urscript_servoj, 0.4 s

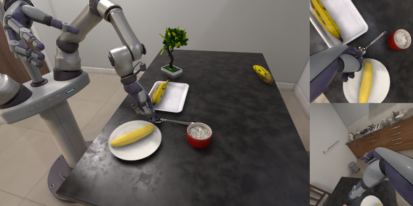R joints -32 22 87 96 -53 -23, 612 -92 411, 81 37 -46, 39 -92 -5, 106, tips 16 -12 136, 28 115 137, 6 116 138, -18 116 134. L joints -4 52 79 146 -30 -43, 667 92 59, 51 -61 -60, 0 -70 71, 0, tips 36 -86 104, 29 -120 134, 6 -27 83, -11 -25 77. Camera 1052 -283 523, -52 61 -59, 79 61 -6
servoj([-0.5587, 0.3863, 1.5214, 1.6748, -0.9164, -0.3983]) # right
rq_move(0) # right
set_thumb([0.016, -0.012, 0.136]) # right
set_index([0.028, 0.115, 0.137]) # right
set_middle([0.006, 0.116, 0.138]) # right
set_ring([-0.018, 0.116, 0.134]) # right
servoj([-0.0656, 0.8997, 1.3873, 2.5542, -0.5156, -0.7541]) # left
rq_move(255) # left
set_thumb([0.036, -0.086, 0.104]) # left
set_index([0.029, -0.120, 0.134]) # left
set_middle([0.006, -0.027, 0.083]) # left
set_ring([-0.011, -0.025, 0.077]) # left

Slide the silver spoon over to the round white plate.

servoj([-0.5592, 0.3868, 1.5209, 1.6747, -0.9178, -0.3982]) # right
servoj([-0.0703, 0.8185, 1.5680, 2.5140, -0.4498, -0.7004]) # left
set_thumb([0.036, -0.086, 0.105]) # left
set_index([0.030, -0.127, 0.131]) # left
set_middle([0.005, -0.027, 0.084]) # left
